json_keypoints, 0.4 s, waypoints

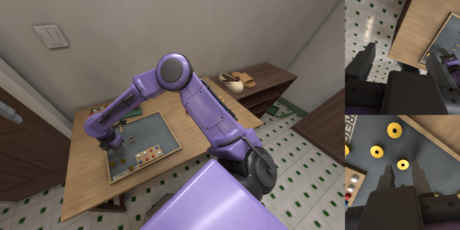R 477 4 48, 0 0 -100, 85 52 0, 34. L 600 240 317, 0 0 -100, 0 -100 0, 94. Base. Head -39 49. Camera 110 -49 598, 51 -42 -75, -63 -78 0
{"right": {"points": [477.3, 3.7, 168.0, 454.1, -10.1, 48.1, 500.0, 17.9, 48.0]}, "left": {"points": [600.0, 240.4, 436.6, 600.0, 183.3, 316.6, 600.0, 297.3, 316.6]}, "base": [0.0, 0.0, 0.000], "head": [-0.681, 0.851]}

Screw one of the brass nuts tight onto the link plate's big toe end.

{"right": {"points": [477.7, 4.1, 143.3, 454.8, -10.0, 23.3, 500.3, 18.5, 23.3]}, "left": {"points": [600.0, 239.9, 436.2, 600.0, 182.9, 316.3, 600.0, 296.9, 316.2]}, "head": [-0.670, 0.850]}
